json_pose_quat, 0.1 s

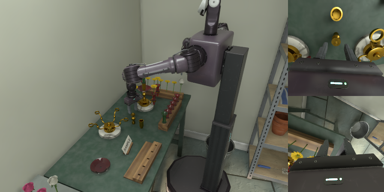R 373 -447 191, 0 0 -100, -78 -62 0, 44. L 491 196 120, 0 0 -100, 19 98 0, 50. Base. Camera -299 1187 984, 49 -71 -51, -83 -56 -3
{"right": {"position": [0.373, -0.447, 0.191], "rotation": [0.000, 0.901, -0.433, -0.001], "gripper": 0.044}, "left": {"position": [0.491, 0.196, 0.120], "rotation": [0.001, 0.096, 0.995, 0.001], "gripper": 0.050}, "base": [0.000, 0.000, 0.000]}

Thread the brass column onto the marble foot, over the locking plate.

{"left": {"position": [0.491, 0.196, 0.094], "rotation": [0.001, 0.097, 0.995, 0.001]}, "base": [0.000, 0.000, -0.001]}
